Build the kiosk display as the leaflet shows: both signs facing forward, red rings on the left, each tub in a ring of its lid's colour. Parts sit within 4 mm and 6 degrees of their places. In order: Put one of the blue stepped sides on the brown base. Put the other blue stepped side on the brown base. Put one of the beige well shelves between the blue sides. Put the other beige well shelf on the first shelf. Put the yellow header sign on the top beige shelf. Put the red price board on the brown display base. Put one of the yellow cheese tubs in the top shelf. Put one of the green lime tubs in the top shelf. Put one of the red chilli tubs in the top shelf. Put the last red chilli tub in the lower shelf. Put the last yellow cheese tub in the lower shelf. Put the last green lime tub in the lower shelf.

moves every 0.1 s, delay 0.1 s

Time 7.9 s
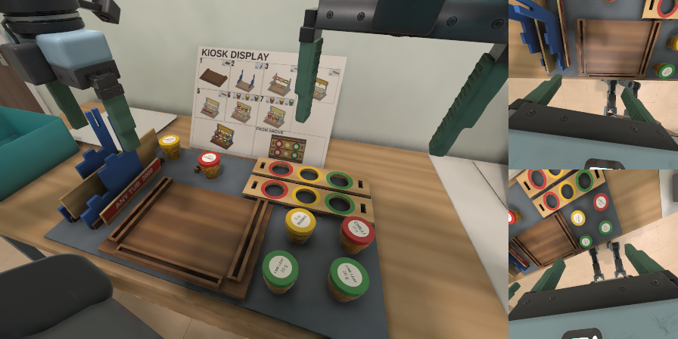C540 R526527298500600501588501452110e580497248 L446541319500600500588500453110e378505289 E529540

hold
R500498500 L500498500
R500491500e500502505 L500492500e500487495
R499483499e500500508 L500484499e500475491
R500478499501500500500e498493506 L500477499501500500500e501470490
R500475499e496489504 L500474500e502471491
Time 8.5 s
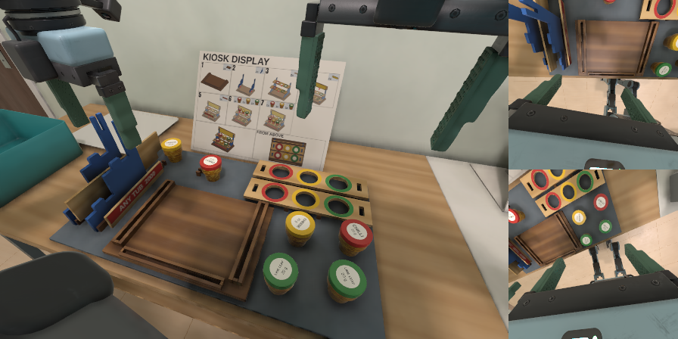C540 R526526299499600501588501452110e580502252 L447540320501600501588500453110e379502287 E529540

R500476500e495487503 L499476500e501473493
R500478500e496485502 L499478500e501473494
R500479500500500499500e497484501 L500480500e500474494
R500479500e496483500 L501479500e501474494
R500481500e497484499 L500481500e500476495
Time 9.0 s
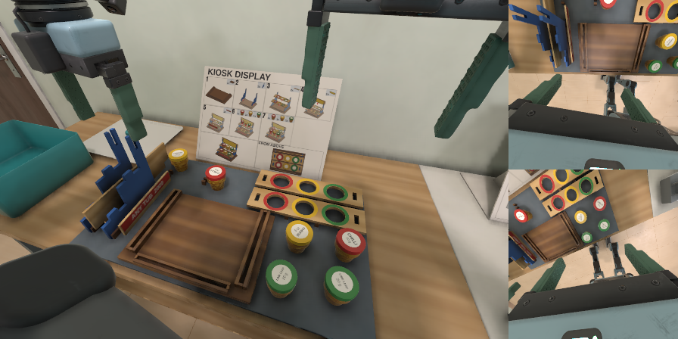C540 R528525302500600502588501452110e580505255 L448539323501600501588500453110e381499286 E529540

R500482500e498485499 L500482500e500476495
R500482500e497484499 L500481500e500475495
R500482500e497483498 L500481500e501474495
R500486501e498486499 L500485501e501475496
R501494502499500501500e500491499 L501494501e501481499
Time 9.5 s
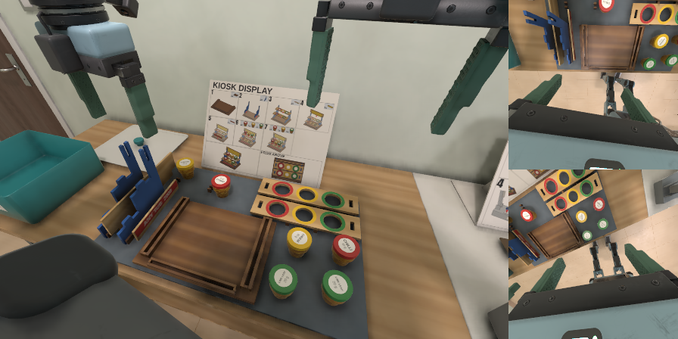C540 R530527306500600502588501452110e580509259 L450541327500600501588500453110e384497288 E529540

R501501502e501498500 L501500501499500500500e501491500
hold
hold
hold
hold
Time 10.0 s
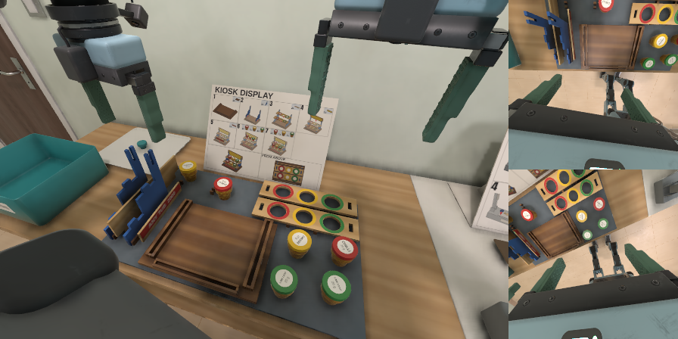C540 R531530308499600501588501452110e581510260 L451544328500600500588500453110e385497289 E529540

L500500500 B500501501
B500505503
B501511507
B501517510
B501522513
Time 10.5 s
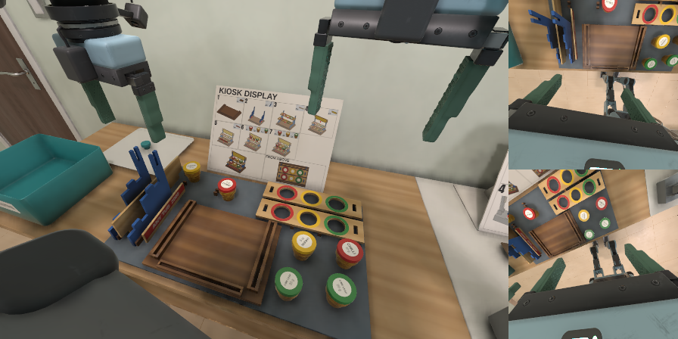C540 R531530308499600501588501452110e581510260 L451544328500600500588500453110e385497289 E529540

B501526516
B501530519
B502533521
B502535522
B501535522
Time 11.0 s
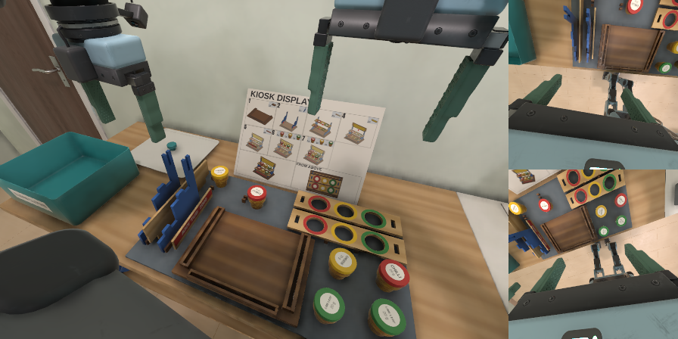C540 R531530308499600501588501452110e581510260 L451544328500600500588500453110e385497289 E529540

B501536522
B502535522
B502534521
B501531520
B501528517
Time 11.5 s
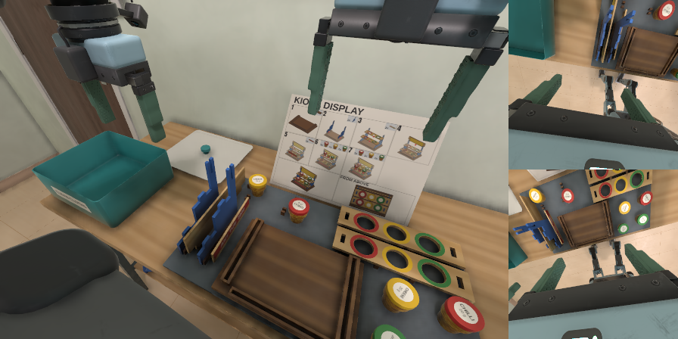C540 R531530308499600501588501452110e581510259 L451544328501600500588500453110e385497289 E529540

B501523515
B501519512
B501514509
B500508505
hold
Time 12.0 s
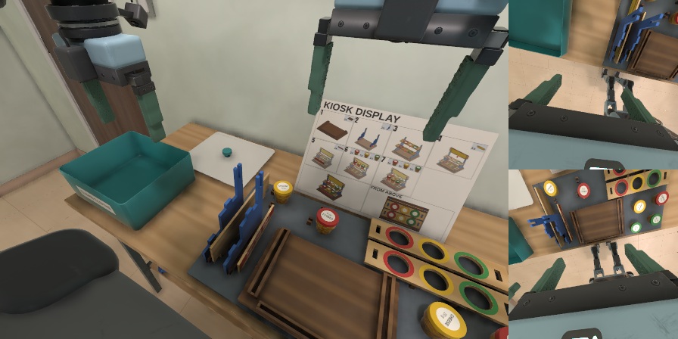C540 R531530308500600501588501452110e582510259 L451544328501600500588499453110e386497289 E529540

hold
hold
hold
hold
hold
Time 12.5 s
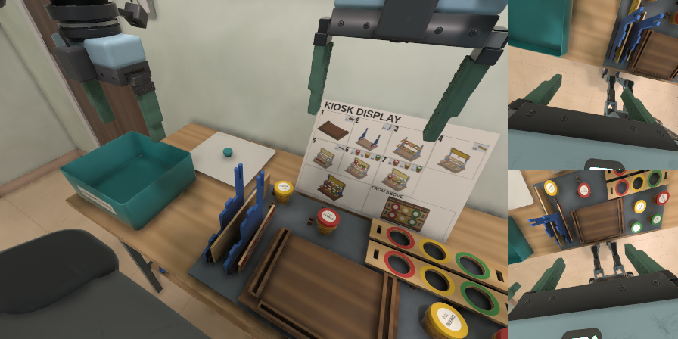C540 R531530308499600501588501452110e581510260 L451544328500600500588500453110e385497289 E529540

hold
hold
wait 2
E496501
E476508
E446518
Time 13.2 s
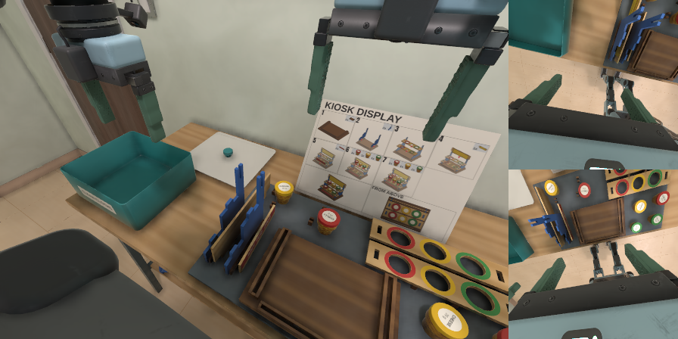C540 R530530308499600501588501453110e581510260 L450544328500600500589500454110e385497288 E529540

E416528
E402533
E410530
E438521
hold
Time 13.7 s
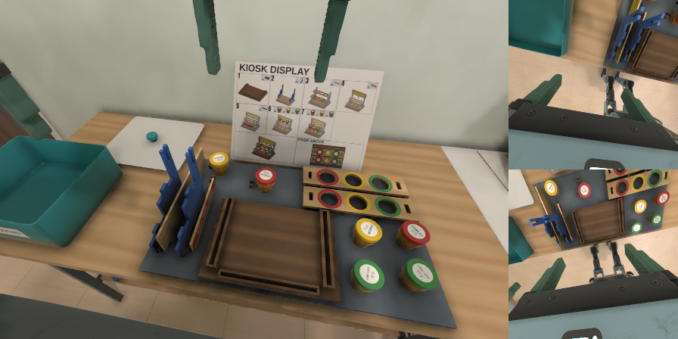C548 R495527315499600500600501494110e561507292 L414541300500600500600500495110e371494236 E504549

hold
hold
hold
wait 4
L498501499500499500500
L496502499500498499500
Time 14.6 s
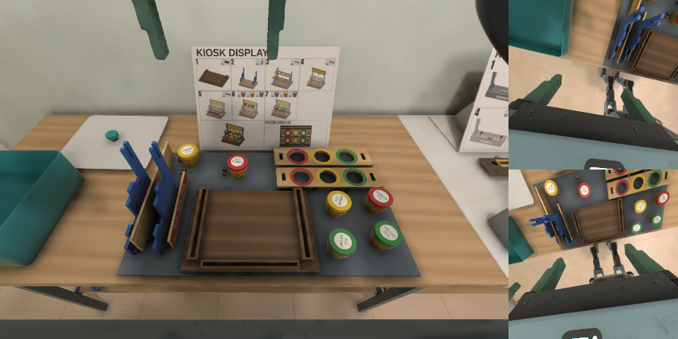C550 R489527314499600500600501501110e556507297 L409541293500600500600500502110e371494227 E500550

L494502498501497498500
L492503497501496498500e495507492
L490505496501495498500e494508490
L489507495501494497500e492511490
L488508495500493496500e491514489
